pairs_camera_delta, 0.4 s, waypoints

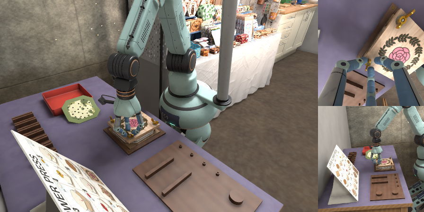R -109 91 755, -2 84 55, 69 -39 61, 20, tips 0 -18 146, 15 8 146, -16 9 147. Base. Camera 560, 1 -84 -54

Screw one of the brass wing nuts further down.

position x=+4 y=+3 z=+2 rotation rx=-0.7 ry=+16.8 rz=+10.8 thumb thumb_x=+0 thumb_y=+0 thumb_z=+0 index index_x=+0 index_y=+0 index_z=+0 middle middle_x=+0 middle_y=+0 middle_z=-1
